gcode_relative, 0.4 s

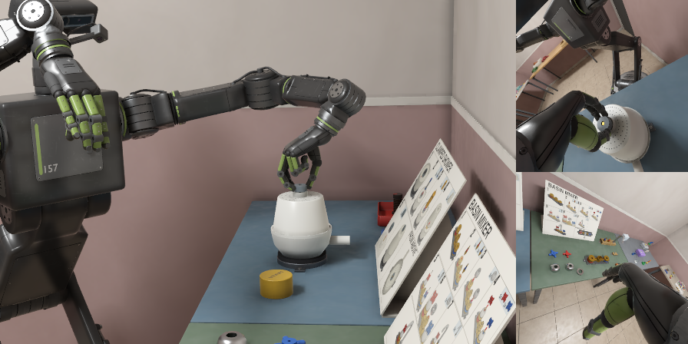R 520 -158 375, 0 0 -100, 100 0 0, 96, tips 15 -12 123, 21 106 124, 4 106 125, -13 107 122, -28 104 102. L 436 401 182, 1 0 -100, 60 80 0, 21, tips 16 -31 123, 24 -66 125, 6 -67 124, -10 -43 56, -22 -42 51. Base. Camera 1690 -723 586, -76 61 -22, 63 78 -4

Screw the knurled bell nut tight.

T1 G91 G1 X0.0 Y-0.4 Z0.0
T2 G91 G1 X0.0 Y-0.2 Z0.5 A-0.1 B0.6 C-35.7 S6.4
T2 M100 (index) -0.1 1.2 0.2
